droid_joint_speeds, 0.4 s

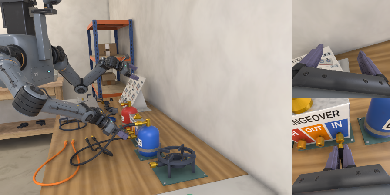R joints 60 41 -100 105 -5 -45 -93, 540 -71 873, 70 31 -65, 41 -91 0, 15. L joints 8 41 9 128 -37 -86 -143, 528 464 1142, 72 54 -44, 21 -77 -60, 94. Torso joints 457. Base. Camera 806 -1256 1344, -12 97 -21, 99 11 -3

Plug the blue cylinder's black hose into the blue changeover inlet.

[0.00, -0.01, 0.00, -0.01, 0.00, 0.00, 0.00, 1.00, 0.00, 0.00, 0.00, 0.00, 0.00, 0.00, 0.00, 0.00, 0.000, 0.000, 0.000, 0.000]
